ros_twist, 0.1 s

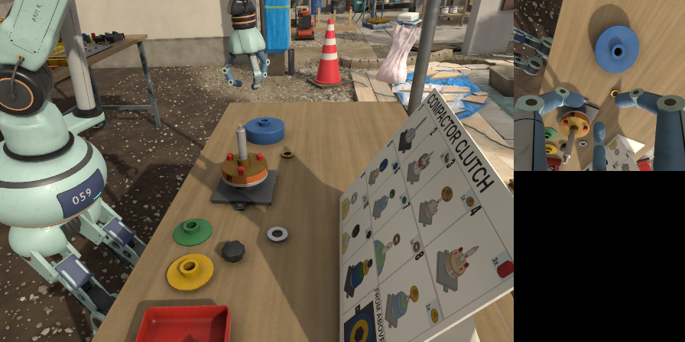R 428 313 191, 4 1 -100, 97 22 4, 48, tips 0 -32 132, 28 16 132, -28 16 132. Base. Camera 837 -500 480, -38 76 -52, 91 42 -6

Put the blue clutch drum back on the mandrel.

twist: {linear: {x: -0.025, y: 0.203, z: -0.099}, angular: {x: -0.01, y: 0.10, z: 0.54}}
gripper: {position: 0.048}
thumb: {thumb_x: 0.000, thumb_y: 0.000, thumb_z: 0.000}
index: {index_x: 0.000, index_y: 0.000, index_z: 0.000}
middle: {middle_x: 0.000, middle_y: 0.000, middle_z: 0.000}
cmd_vel: {linear: {x: 0.000, y: 0.000}, angular: {z: 0.00}}
